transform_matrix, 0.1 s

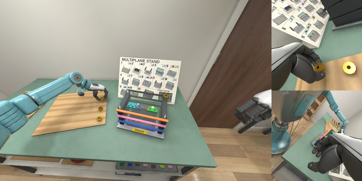R 383 -369 232, 0 0 -100, -3 100 0, 26, tips 16 26 125, 24 67 126, 6 68 126. L 633 280 43, 0 0 -100, -66 75 0, 23, tips 15 -28 124, 24 -65 125, 7 -65 125. Base. Head 4 39. Camera 172 6 507, 77 6 -63, 7 -100 0
right matrix: -1.000 -0.031 -0.002 0.383 -0.031 1.000 0.000 -0.369 0.002 0.000 -1.000 0.232; gripper: 0.026; thumb: 0.016 0.026 0.125; index: 0.024 0.067 0.126; middle: 0.006 0.068 0.126
left matrix: -0.749 -0.663 0.002 0.633 -0.663 0.749 0.003 0.280 -0.004 0.001 -1.000 0.043; gripper: 0.023; thumb: 0.015 -0.028 0.124; index: 0.024 -0.065 0.125; middle: 0.007 -0.065 0.125
base: 0.000 0.000 0.000
head: 0.072 0.688

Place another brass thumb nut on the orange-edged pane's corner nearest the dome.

left matrix: -0.703 -0.711 -0.006 0.615 -0.711 0.703 0.002 0.250 0.002 0.006 -1.000 0.081; gripper: 0.008; thumb: 0.016 -0.040 0.120; index: 0.023 -0.058 0.123; middle: 0.006 -0.060 0.123
head: 0.073 0.688
